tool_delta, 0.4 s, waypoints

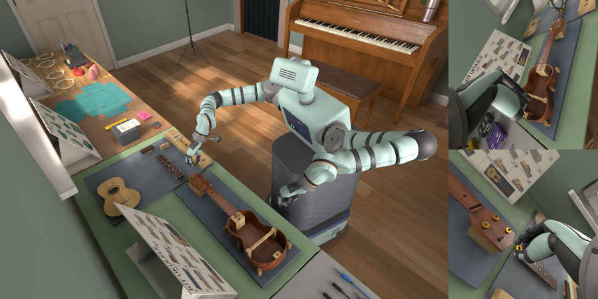R -190 889 922, 0 100 1, -77 0 -64, 7, tips 12 29 104, 20 48 106, 5 48 105. L 160 801 610, 1 100 0, 99 -1 10, 0, tips 18 -37 68, 15 -41 105, 5 -37 62. Base. Camera 1003, -4 66 75, 100 7 0

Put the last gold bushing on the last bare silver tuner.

R535508499500500500493t501509498i499495498m500497499 L500500500t501500500i500500500m500500500 B500500500
